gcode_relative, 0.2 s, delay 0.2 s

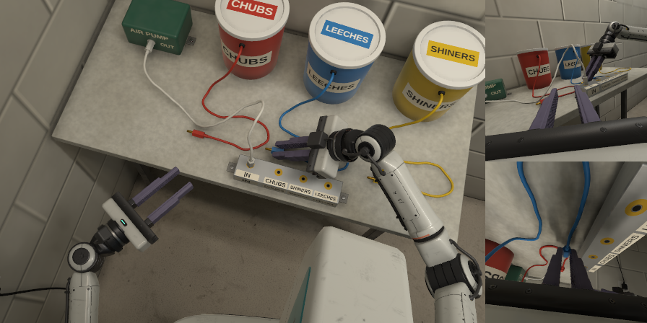R 540 6 38, 17 66 -73, -98 19 -6, 16. L 434 225 71, 73 -68 1, -68 -73 0, 36. Base. Camera 122 62 1065, 35 3 -94, 9 -100 0

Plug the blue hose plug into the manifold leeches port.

T1 G91 G1 X-4.3 Y-7.5 Z10.0 A-4.1 B-6.0 C2.9 S0.4
